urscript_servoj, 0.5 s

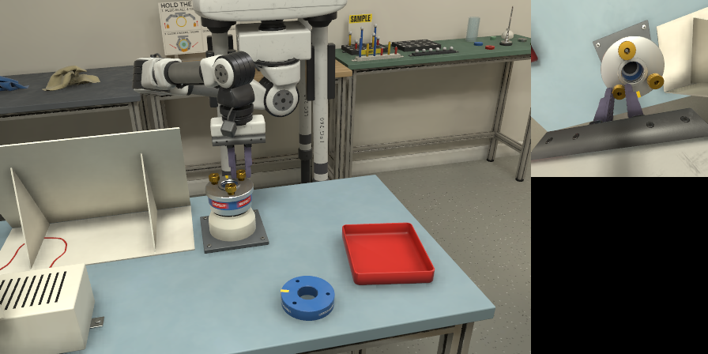R joints 79 105 -72 115 -69 100 41, 627 -131 139, -1 0 -100, -1 -100 0, 20. Torso joints 556. Base. Camera 1557 -155 588, -89 7 -45, 10 99 -4
servoj([1.3785, 1.8242, -1.2481, 2.0100, -1.1991, 1.7507, 0.7186])
rq_move(208)
set_torso([0.556])
set_base([0.000, 0.000, 0.0000])

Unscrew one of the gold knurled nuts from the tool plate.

servoj([1.3748, 1.8260, -1.2497, 2.0011, -1.1921, 1.7484, -0.4030])
rq_move(233)
set_torso([0.555])
set_base([0.000, 0.000, 0.0002])
